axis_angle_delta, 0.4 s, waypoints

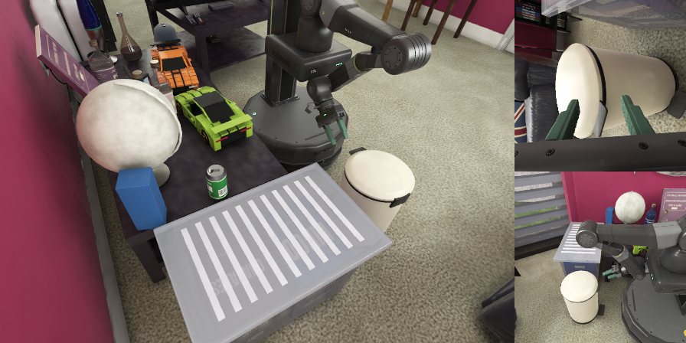R 400 -81 403, 83 -4 -56, -55 -25 -79, 55. Camera 998 -785 1137, -59 34 -73, 48 88 2

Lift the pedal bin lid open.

position: 1.2 4.8 -3.2; rotation: 0.92 -0.38 -0.04 16.2; gripper: 5.2
